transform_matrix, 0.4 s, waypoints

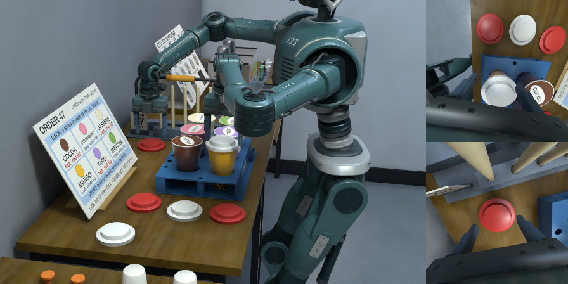R 554 -171 60, 0 -1 -100, -98 17 0, 83. L 308 175 175, 2 1 -100, 95 -30 1, 83. Base. Camera 325 1662 769, 1 -93 -38, -100 -1 1
right matrix: -0.173 -0.985 -0.001 0.554 -0.985 0.173 -0.007 -0.171 0.007 0.000 -1.000 0.060; gripper: 0.083
left matrix: 0.299 0.954 0.016 0.308 0.954 -0.299 0.006 0.175 0.010 0.013 -1.000 0.175; gripper: 0.083
base: 0.000 0.000 0.000

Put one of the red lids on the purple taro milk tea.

right matrix: -0.173 -0.985 -0.001 0.554 -0.985 0.173 -0.008 -0.171 0.008 -0.001 -1.000 0.060
left matrix: 0.553 0.833 0.007 0.300 0.833 -0.553 0.003 0.264 0.006 0.004 -1.000 0.142
